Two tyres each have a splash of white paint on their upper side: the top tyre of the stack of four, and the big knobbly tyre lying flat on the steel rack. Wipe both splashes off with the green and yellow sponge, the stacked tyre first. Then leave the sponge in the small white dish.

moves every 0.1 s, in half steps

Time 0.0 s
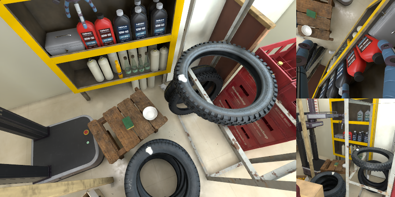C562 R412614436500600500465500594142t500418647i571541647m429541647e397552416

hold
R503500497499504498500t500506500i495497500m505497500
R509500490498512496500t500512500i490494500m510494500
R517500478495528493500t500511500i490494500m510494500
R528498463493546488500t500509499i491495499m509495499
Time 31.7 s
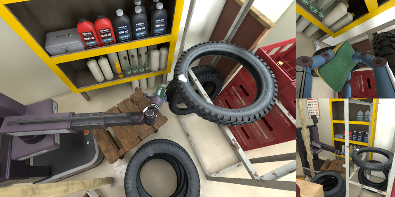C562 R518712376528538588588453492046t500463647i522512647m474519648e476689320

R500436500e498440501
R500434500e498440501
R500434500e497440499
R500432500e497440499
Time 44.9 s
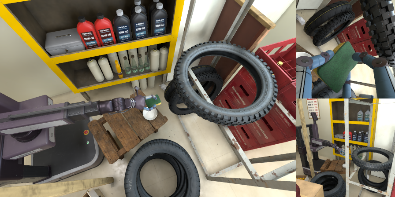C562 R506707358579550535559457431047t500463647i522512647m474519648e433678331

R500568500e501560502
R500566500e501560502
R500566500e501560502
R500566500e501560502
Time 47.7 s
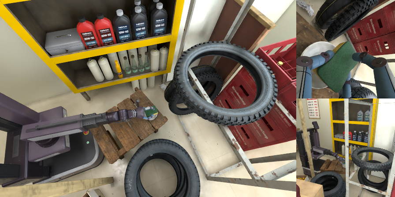C562 R502756360577554534560458432047t500463647i522512647m474519648e430723334

R489536511491500521500
R499536507491500521500
R502530504492500518500
R505524502493500516500
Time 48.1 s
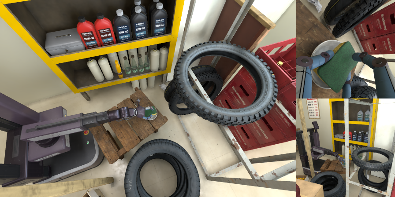C562 R501761361571563531564461434047t500463647i522512647m474519648e433723336

R503518501
R503512501497500508500
hold
hold
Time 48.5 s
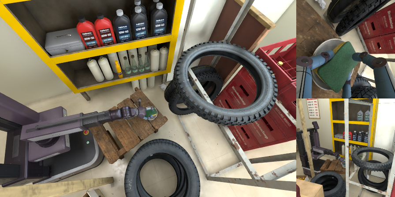C562 R501765361567568530566463435047t500463647i522512647m474519648e436723337

R500500500500500500500
hold
hold
Rt500502499i502501500m501495499
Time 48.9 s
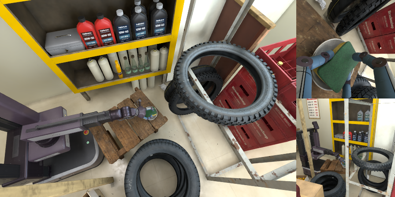C562 R501765361567568530566463435047t500463647i522512647m474519648e436723337

R500498500t500496500i510506501m493500500
R500496500501500497500t500489499i519511500m485505499
Rt500488500i520511500m484506499
R499494498503500497500t500490499m487505498
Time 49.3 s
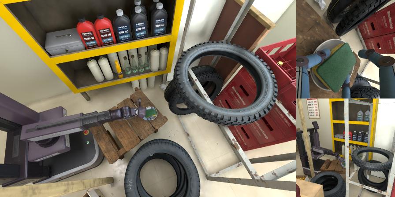C562 R501764361567568530566463435069t500455647i534520647m464522648e435723337

R499492498502500495500t500495500m493503499
R497488499503500492500t500499500m498501500
R497482499504500490500i501501500
R495470498508500482500m501500500
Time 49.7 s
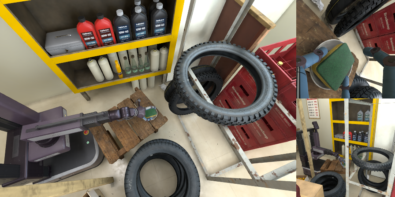C562 R501763361570565531565462434086t500449647i544525647m455526647e434723336

R493456494512500476500
R488446487514500471500
R484444476514500471500
R479450455511500474500
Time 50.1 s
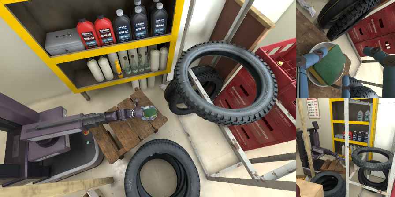C562 R500755360578552535559458431086t500449647i544525647m456526647e427723333

R474458431509500479500
R467468410507500484500
R461472399505500487500
R458476398505500487500
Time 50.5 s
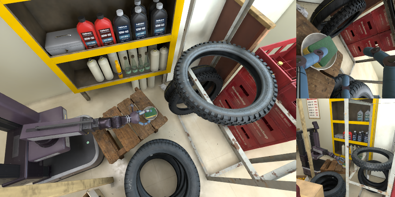C562 R496749349582543537555455430086t500449647i544525647m456526647e419723321

R457478405504500490500
R462484425503500492500
R472488447502500495500
R483492470
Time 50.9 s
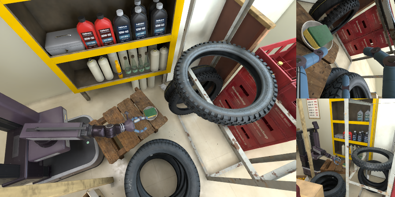C562 R488745334585537538552453429086t500449647i544525647m456526647e411723310

R492496486
hold
R500500500500502500500
hold
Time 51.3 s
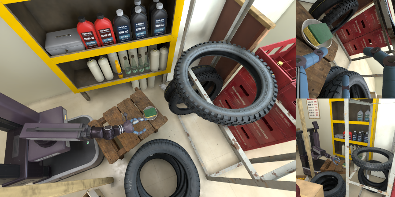C562 R487745332585536538552453428086t500449647i544525647m456526647e410723309

R500500500
hold
hold
hold
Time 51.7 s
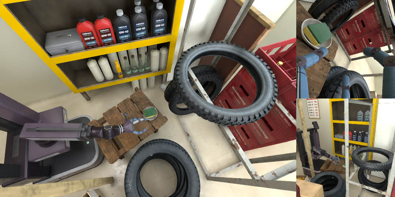C562 R487745332585536538551453428086t500449647i544525647m456526647e410723309

hold
hold
hold
hold
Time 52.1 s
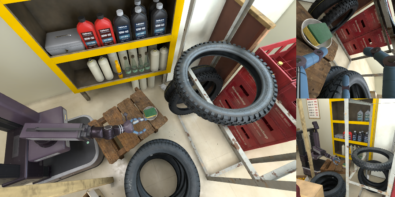C562 R487745332585536538551453428086t500449647i544525647m456526647e410723309

hold
hold
hold
hold
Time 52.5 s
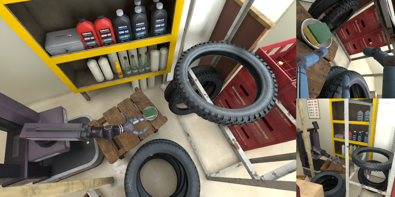C562 R487745332585536538551453428086t500449647i544525647m456526647e410723309

hold
hold
hold
hold
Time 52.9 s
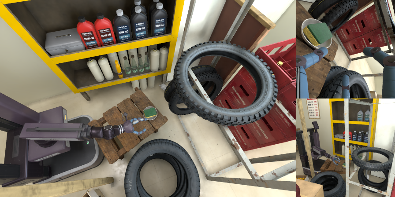C562 R487745332585536538551453428086t500449647i544525647m456526647e410723309

done
